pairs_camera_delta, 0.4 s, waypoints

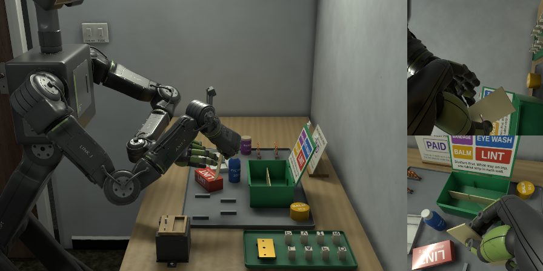R 61 46 1542, -17 49 86, 97 23 7, 0, tips 15 39 124, 23 53 125, 7 52 125, -10 43 56, -22 41 51. L 13 85 1512, 89 26 38, -44 25 86, 59, tips 15 -10 124, 24 -83 125, 6 -85 126, -10 -40 66, -21 -39 60. Base. Camera 778, -2 -93 -35

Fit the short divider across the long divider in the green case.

R: position x=+1 y=+0 z=+0 thumb thumb_x=+1 thumb_y=+13 thumb_z=-5 index index_x=-1 index_y=-6 index_z=-2 middle middle_x=-1 middle_y=-7 middle_z=-4 ring ring_x=+0 ring_y=+0 ring_z=+0 little little_x=+1 little_y=-1 little_z=+1 | L: position x=-5 y=-1 z=-3 rotation rx=+0.0 ry=+0.0 rz=-0.1 grip=-1 thumb thumb_x=+0 thumb_y=+1 thumb_z=+0 index index_x=+0 index_y=+0 index_z=+0 middle middle_x=+0 middle_y=+1 middle_z=+0 ring ring_x=+0 ring_y=+0 ring_z=+0 little little_x=+0 little_y=+0 little_z=-1 | base forward=+0 left=+0 turn_left=+0.0
